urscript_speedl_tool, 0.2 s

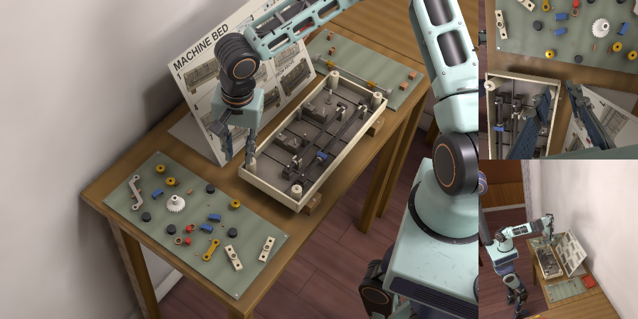R -8 968 759, 1 100 0, -97 1 23, 31. Base. Camera 1093, -1 79 61, 100 1 0

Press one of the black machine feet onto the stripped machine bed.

speedl(in_tool([0.079, 0.174, 0.083, 0.00, 0.01, -0.43]), a=5)
rq_move(197)
set_base([0.000, 0.000, 0.00])
